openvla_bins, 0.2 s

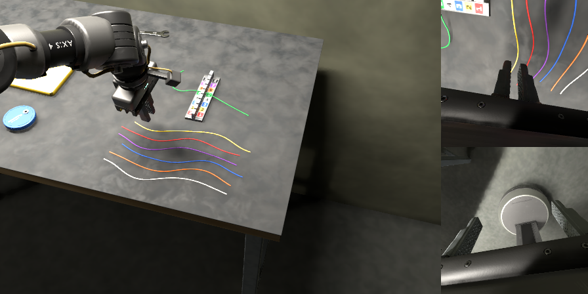R 144 347 504, 1 64 76, 49 66 -57, 110. L -163 -76 961, 8 49 87, -38 82 -43, 12. Camera 1602, -1 -64 -77

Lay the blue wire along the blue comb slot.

128 128 128 128 128 128 255 116 149 107 107 126 139 28
